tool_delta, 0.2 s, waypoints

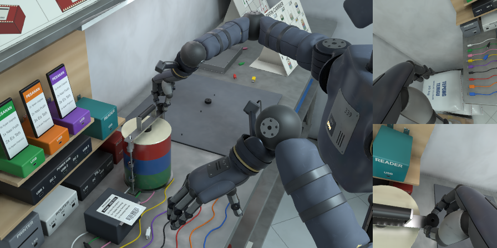R -64 747 1206, -7 99 -13, -66 5 75, 11, tips 16 28 125, 15 64 124, 7 45 63, -10 42 56, -22 42 51. L 47 599 596, 0 100 0, 100 0 9, 96, tips 15 12 123, 21 -106 124, 4 -106 125, -13 -107 122, -28 -104 102. Base. Camera 973, 1 56 83, 100 -2 0

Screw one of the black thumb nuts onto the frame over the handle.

R497500500501499471503t500498500i500503500m500500500r501499501l501499500 L500502499500500500500
